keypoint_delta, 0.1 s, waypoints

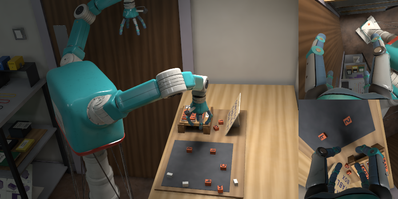R 128 966 1422, -2 100 5, -4 -5 100, 51, tips 0 -32 123, 32 0 123, 0 32 123, -32 0 123. L -165 674 1962, 0 100 0, 44 0 -90, 126, tips 0 73 123, 73 0 123, 0 -73 123, -73 0 123. Base. Camera 1092, -5 50 87, 99 11 0

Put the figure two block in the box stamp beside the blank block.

R515511434480499501509503490t500500500i500500500m500499499r500500500 L500500499500501500500501500 B500500500
